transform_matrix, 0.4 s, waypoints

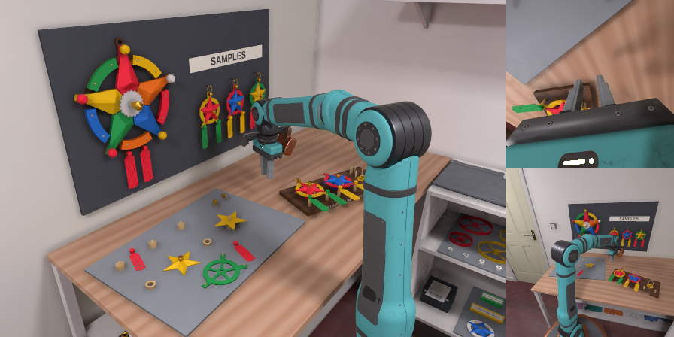R 519 -411 98, 0 0 -100, 84 -54 0, 26. Camera 85 719 708, 36 -82 -44, -92 -39 -1
matrix: 0.545 0.839 -0.003 0.519 0.839 -0.545 -0.004 -0.411 -0.005 0.000 -1.000 0.098; gripper: 0.026

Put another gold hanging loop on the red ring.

matrix: 0.867 0.499 -0.003 0.594 0.499 -0.867 -0.002 -0.376 -0.004 0.000 -1.000 0.097
